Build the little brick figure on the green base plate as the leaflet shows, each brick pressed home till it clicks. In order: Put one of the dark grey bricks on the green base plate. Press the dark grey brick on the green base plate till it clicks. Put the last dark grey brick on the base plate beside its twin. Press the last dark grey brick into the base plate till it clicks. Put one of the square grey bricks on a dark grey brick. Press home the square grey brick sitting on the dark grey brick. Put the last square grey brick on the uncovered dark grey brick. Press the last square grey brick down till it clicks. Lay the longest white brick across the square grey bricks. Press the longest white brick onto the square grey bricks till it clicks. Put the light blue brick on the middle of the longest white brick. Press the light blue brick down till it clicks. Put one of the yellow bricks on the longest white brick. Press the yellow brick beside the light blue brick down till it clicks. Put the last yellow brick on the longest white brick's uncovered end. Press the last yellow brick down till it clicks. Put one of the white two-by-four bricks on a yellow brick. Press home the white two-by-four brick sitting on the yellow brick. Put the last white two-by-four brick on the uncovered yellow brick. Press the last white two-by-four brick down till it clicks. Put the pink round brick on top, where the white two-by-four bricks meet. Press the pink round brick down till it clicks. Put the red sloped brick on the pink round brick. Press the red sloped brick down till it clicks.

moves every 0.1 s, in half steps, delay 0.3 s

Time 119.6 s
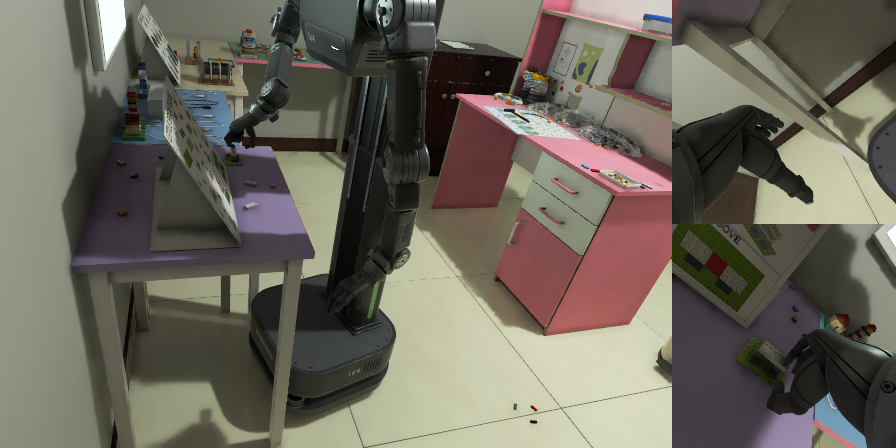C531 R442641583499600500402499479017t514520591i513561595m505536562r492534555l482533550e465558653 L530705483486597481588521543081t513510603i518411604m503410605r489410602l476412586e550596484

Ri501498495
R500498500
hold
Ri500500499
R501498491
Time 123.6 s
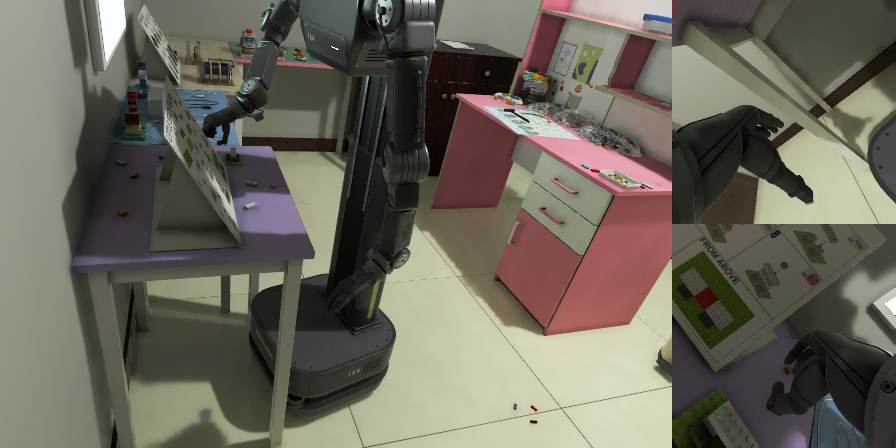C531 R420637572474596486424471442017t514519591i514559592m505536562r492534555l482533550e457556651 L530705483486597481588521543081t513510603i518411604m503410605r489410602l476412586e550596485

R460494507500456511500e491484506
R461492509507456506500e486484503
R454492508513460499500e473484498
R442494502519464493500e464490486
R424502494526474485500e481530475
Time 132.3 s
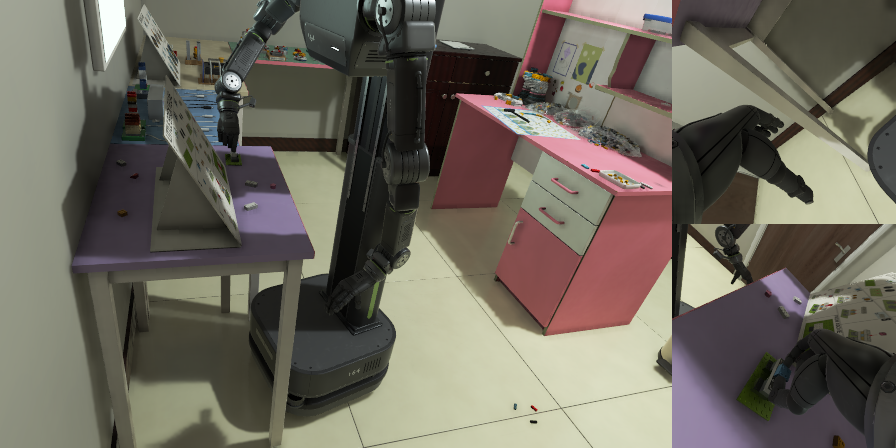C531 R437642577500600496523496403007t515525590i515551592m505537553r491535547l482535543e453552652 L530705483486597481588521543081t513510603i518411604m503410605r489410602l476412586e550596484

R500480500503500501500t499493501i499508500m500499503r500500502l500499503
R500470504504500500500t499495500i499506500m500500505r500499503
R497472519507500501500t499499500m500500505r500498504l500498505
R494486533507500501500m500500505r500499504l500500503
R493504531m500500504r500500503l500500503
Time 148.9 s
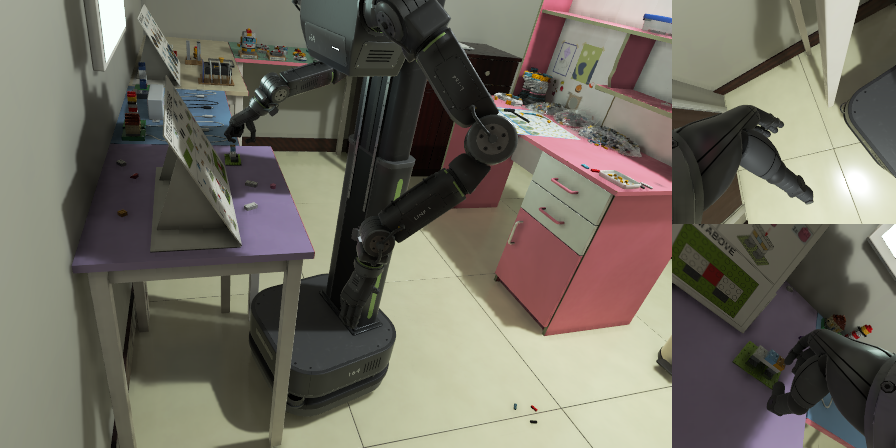C531 R442637583500600500402500480017t513519590i514559592m505537562r492534555l482532550e522571631 L529667446535590527576456548081t513510603i518411604m503410605r489410602l476412586e584565457

L413370455478538537500e506464478
L439402471483528528500e502474484
L461438483488518518500e503484490
L482470492e500492496
L493490499e499498498
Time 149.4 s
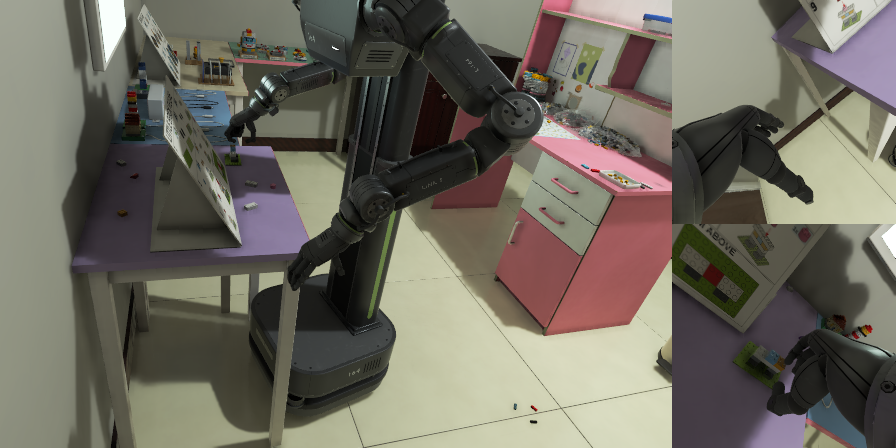C531 R442637583500600500402500480017t513519590i514559592m505537562r492534555l482532550e522571631 L503634428506600504597494522081t513510603i518411604m503410605r489410602l476412586e587556451

hold
L499500503500500500500
hold
L500500500
hold
Li499500500m500510501r500506501l500501500
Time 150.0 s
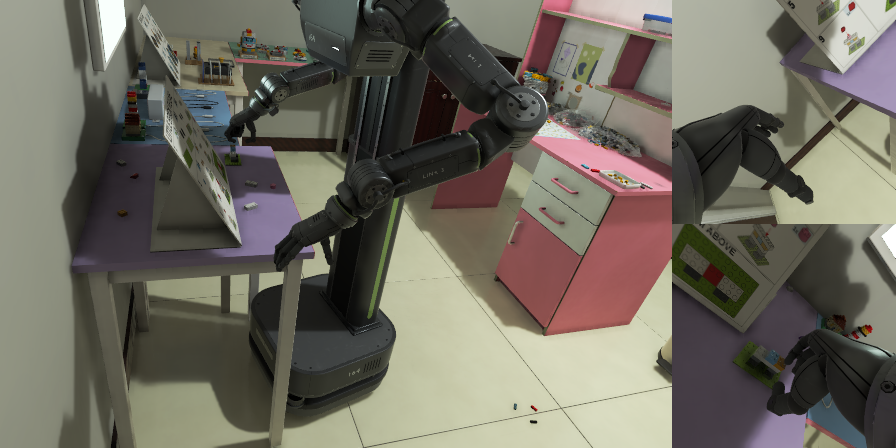C531 R442637583500600500402500480017t513519590i514559592m505537562r492534555l482532550e522571631 L499629426500600500599500516081t513510603i518411604m503410605r489410602l476412586e587555450

Li497500500m500537490r500528499l501515506
Li496500500m501549470r501552479l504541500
Li496500500m502537462r502547457l506552479
Lm501517471r500526459l504537462
Lm501504487r501506477l501514466
Lm500502494r501500494l500500482
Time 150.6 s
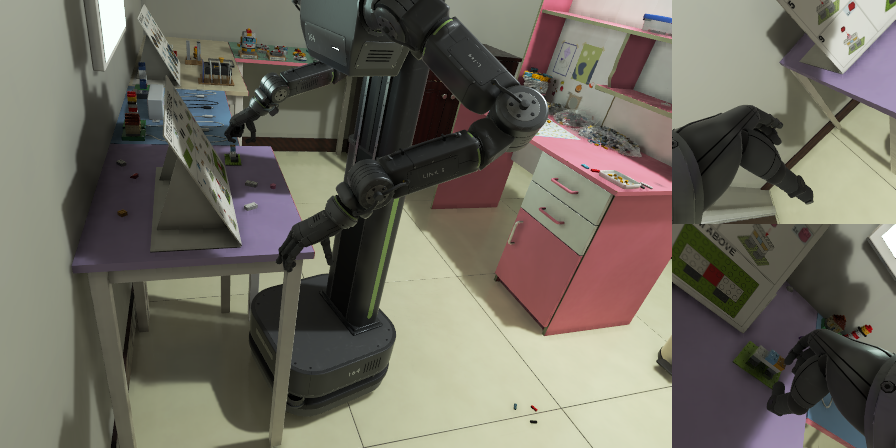C531 R442637583500600500402500480017t513519590i514559592m505537562r492534555l482532550e522571631 L500629426500600500599500516065t513510603i514411604m504455586r491453592l479442590e587555450

Lm500500496r501500498l500500494
R499484503498502501500 L499492503500506500500t500495501i500505501m500500497r500499496l501500498
R498452505494506502500 L499478503500518500500t500491500i500510496
R494430524491512506500 L489464509500530500500t500489496i500512491
R490432562490516506500 L468458522500538500500t500487489i500509488
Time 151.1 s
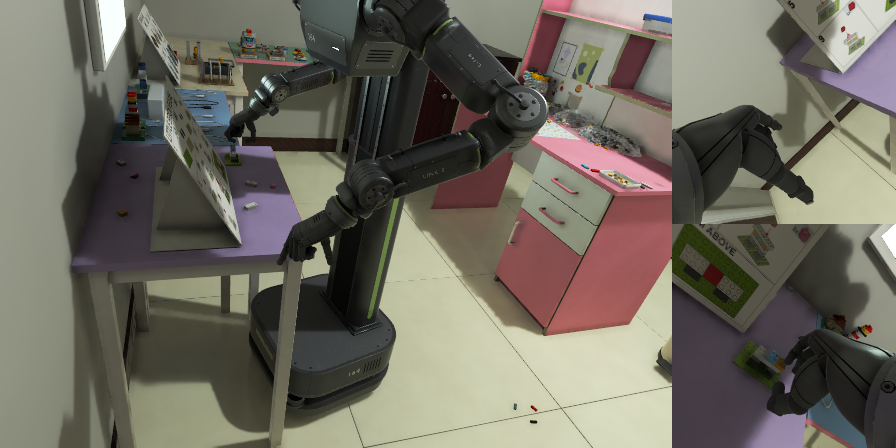C531 R442637583500600500402500480017t513519590i514559592m505537562r492534555l482532550e522570631 L500629426500600500599500516060t513510603i513413604m505463563r492467558l482467551e587554450

R486450598490518508500 L447458534500540500500t500488487i500509489
R482472621490520508500e532436526 L434466546500540500500t501489490i501510494
R479488631489520509500e546462486 L432472551500540500500t500489495i501511497
R479498636489520511500e549486465 L435480552502540499500t500493499i500502499
R484506636490522513500e534496467 L441484545503540501500t500491498i501508498m500500498r500500499l500500498
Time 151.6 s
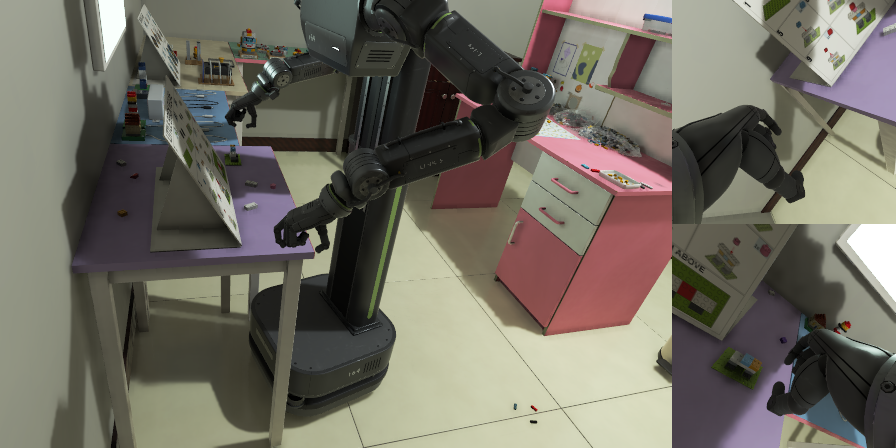C531 R440625594496600494401495489017t513519590i514559592m505537562r492534555l482532550e526559638 L494621430500600500600500493032t513491593i513431593m505463562r492466555l482467550e581545439

R492520635492522512500e520498481 L449486540503538501500t500499500i500502500m501500500r500501500l500500499
R504542623492522512500e509500490 L463486530501534502500m500500501r500500501
R522568603492522512500e502504495 L478490520t500501501i500501501m500500501r500500501l500500501
R541592570492522512500e500508494 Lt501493498i502509497m500500498r500499499l500499499
R557606535492522512500 Lt501499500i500499500m500500499r500499500l500500501
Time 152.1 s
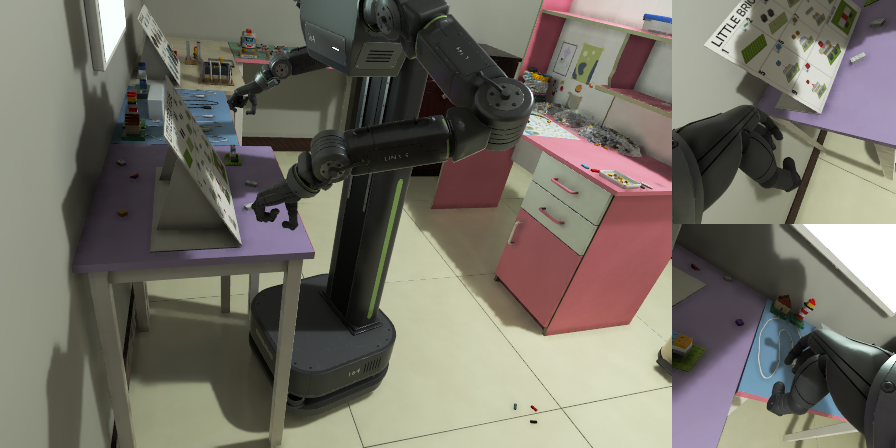C531 R436626621487598486401488505017t513519590i514559592m505537562r492534555l482532550e532556634 L481618439500600500594500465016t513481590i514441591m506463562r492467555l482467549e571552436

R568612503494524511500 Li499497501m500500501r500500501
R573612477494524511500 Lt500503501m500500501r500500501
R573608462494524511500
R571606452494522511500
R570604448494522511500
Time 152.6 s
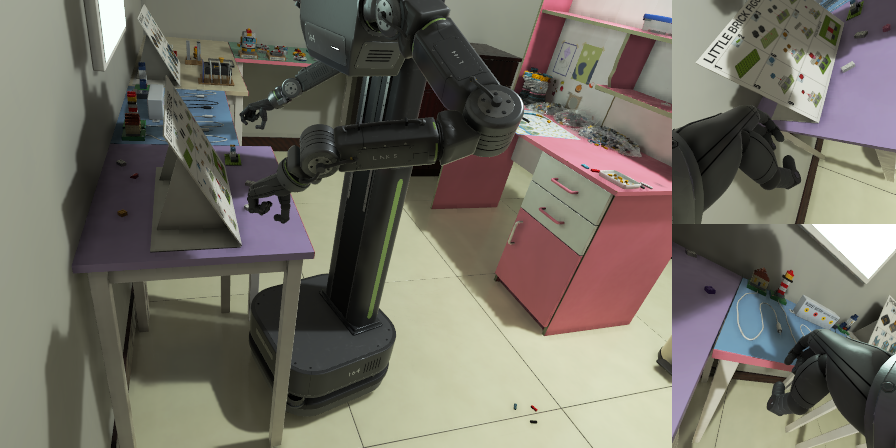C531 R446646632476596483404480522017t513519590i514559592m505537562r492534555l482532550e532559632 L479617441500600500591500459015t514480590i514441591m505463562r492466556l482467550e570553436

R572604448494522511500
R570604448494522511500
R570602448494522511500
R564594450496520510500
R555578459497518510500
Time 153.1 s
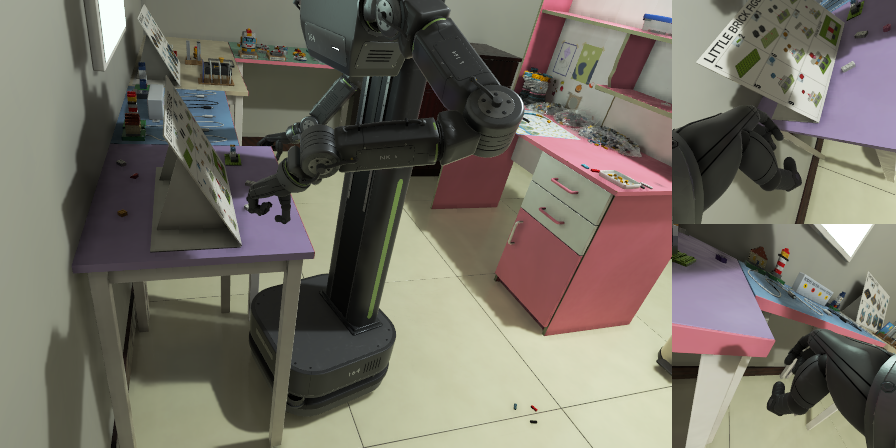C531 R461669622464592483412473539017t513519590i514559592m505537562r492534555l482532550e529571622 L479617441500600500591500459017t514481590i514440592m505463562r492466556l482467550e570553436

R538556472499512507500
R520532485
hold
R503504501
hold
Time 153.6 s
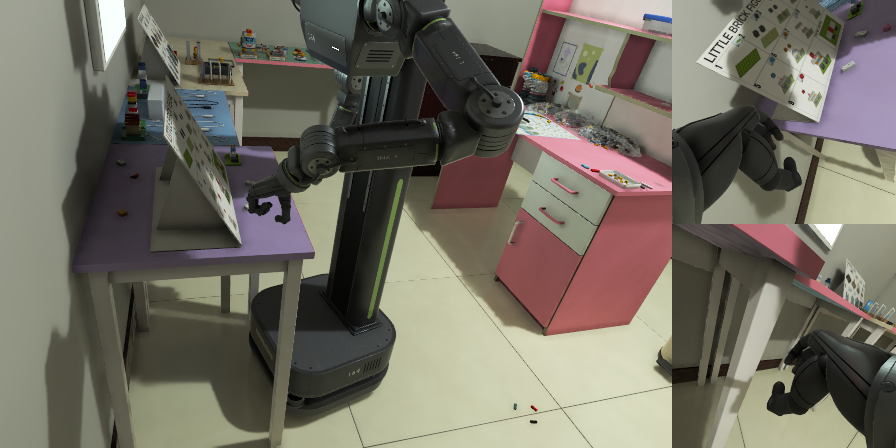C531 R472686613455588486420467551017t513519590i514559592m505537562r492534555l482532550e520584610 L479617441500600500591500459017t514481590i514440592m505463562r492466556l482467550e570553436

hold
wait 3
L497498503
hold
R499500503
hold
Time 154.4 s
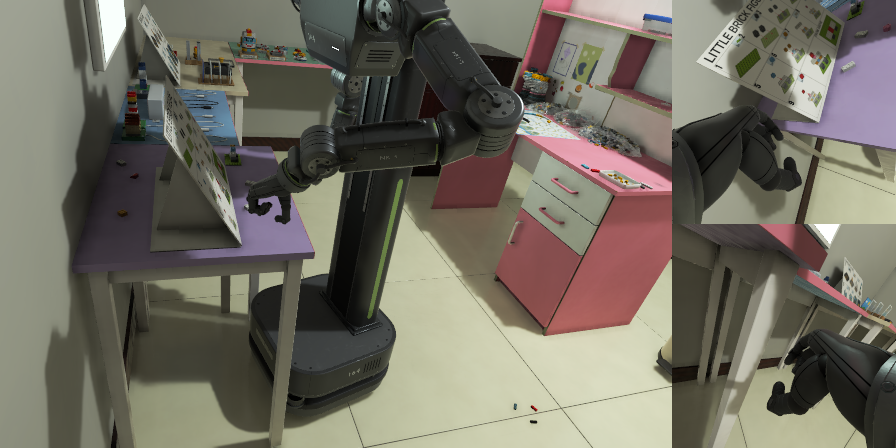C531 R473687613455588486420468551017t513519590i514559592m505537562r492534555l482532550e520584610 L479617441500600500591500459017t514481590i514440592m505463562r492466556l482467550e570553436

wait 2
B498503500
B493512500
L502500499 B485525500
B478537500
B473545500
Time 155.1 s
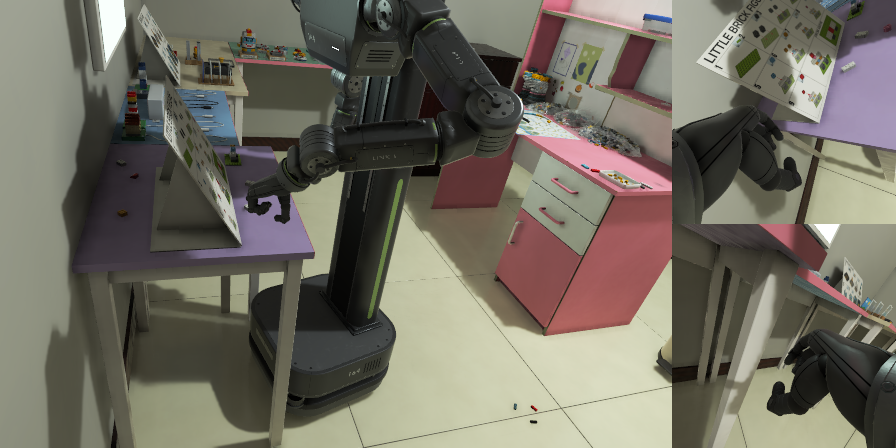C531 R473687613455588486420468551017t513519590i514559592m505537562r492534555l482532550e522584609 L480617441500600500591500459017t514481590i514440592m505463562r492466556l482467550e572553435

B471549500
B472547500
B476539500
B483528500
B491515500
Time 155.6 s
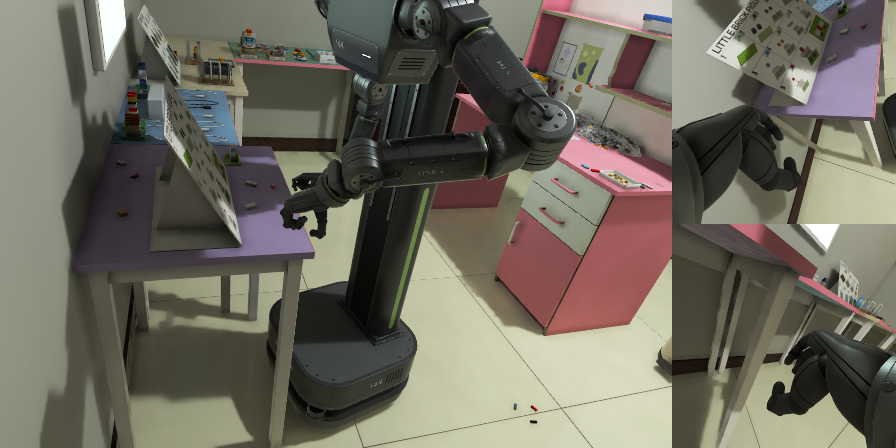C531 R496687600455588486420467551017t513519590i514559592m505537562r492534555l482532550e545584596 L503617428499600500591501459017t514481590i514440592m505463562r492466556l482467550e596553422

B498506498
B500504492
B500509484
B499516476
B499522469
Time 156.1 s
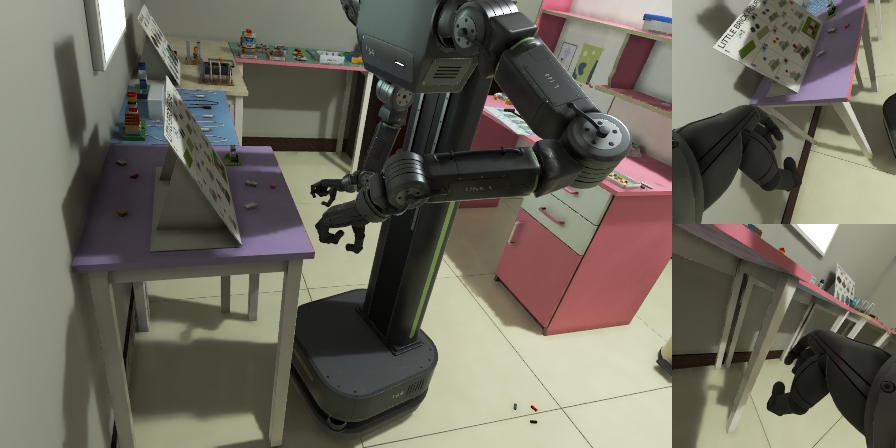C531 R507687595455588486420467551017t513519590i514559592m505537562r492534555l482532550e554584592 L513617422499600500591501459017t514481590i514440592m505463562r492466556l482467550e604554417

B499527461
B499532454
B499536447
B500539441
L500500500 B500543436
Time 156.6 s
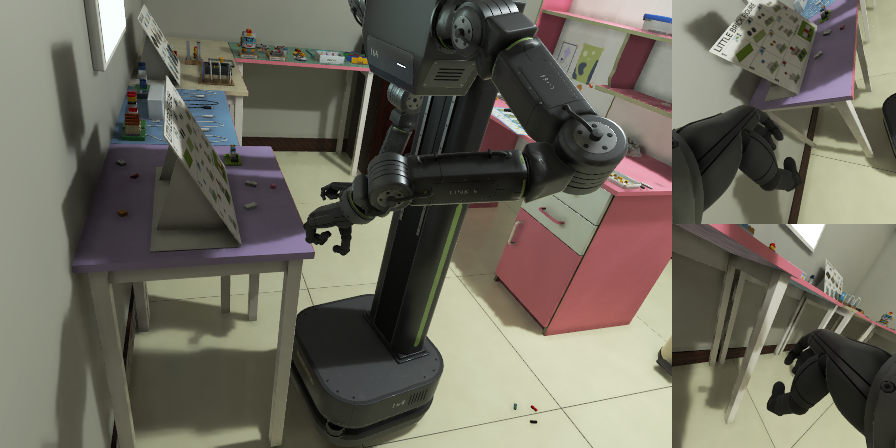C531 R520687591454588491427468560017t513519590i514559592m505537562r492534555l482532550e568584581 L506617419500600500586500449017t514481590i514440592m505463562r492466556l482467550e594553401

B500547431
B499550427
B500552423
B500554420
B501556418
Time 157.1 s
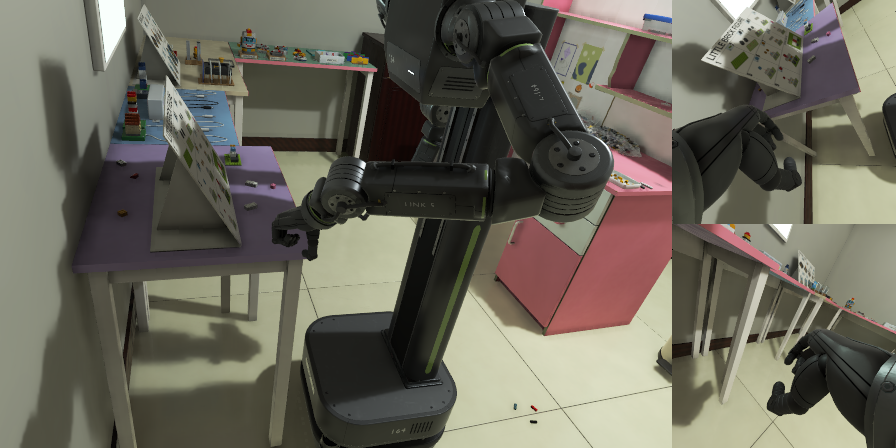C531 R545687578453588502443468575017t513519590i514559592m505537562r492534555l482532550e590584556 L491617414500600500571500430017t514481590i514440592m505463562r492466556l482467550e572553375

B500557416
B501557415
B501557415
B501556417
B500555418
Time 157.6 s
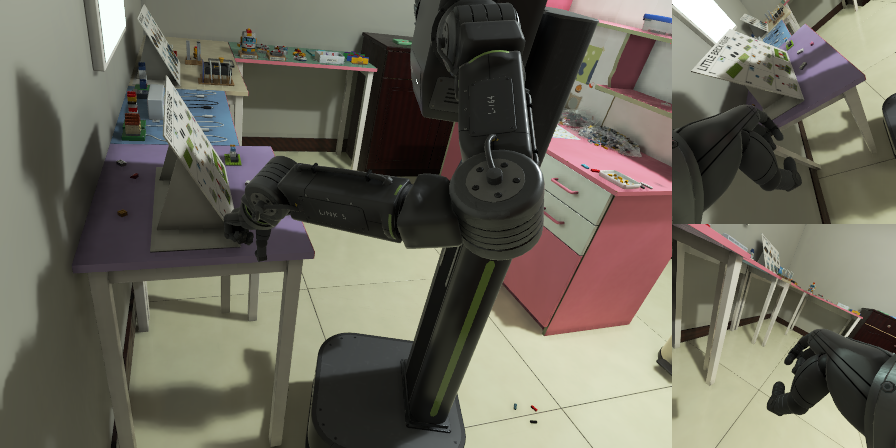C531 R572687553456588516468468589017t513519590i514559592m505537562r492534555l482532550e609584517 L472617413500600500547500412017t514481590i514440592m505463562r492466556l482467550e536553351

B500554420
B500552423
B500549428
B500546432
B499543437
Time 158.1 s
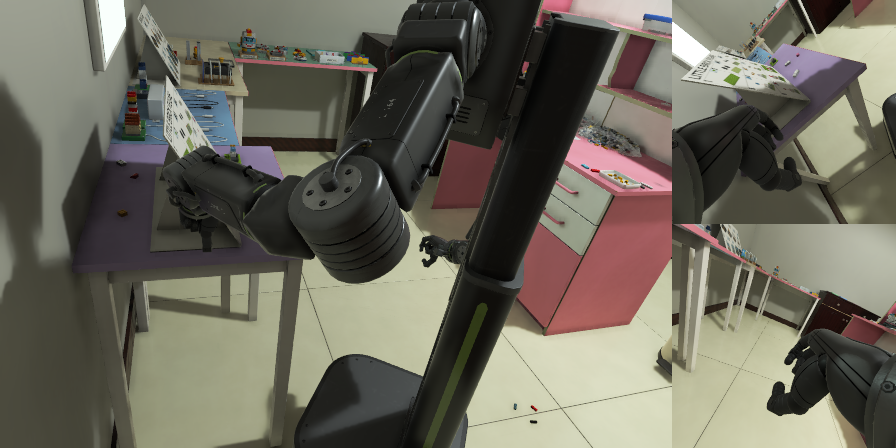C531 R590687520463588529497468595017t513519590i514559592m505537562r492534555l482532550e615584476 L452617417500600500518500402017t514481590i514440592m505463562r492466556l482467550e496553339

B499539442
B499534449
B499530455
B499525462
B499521470
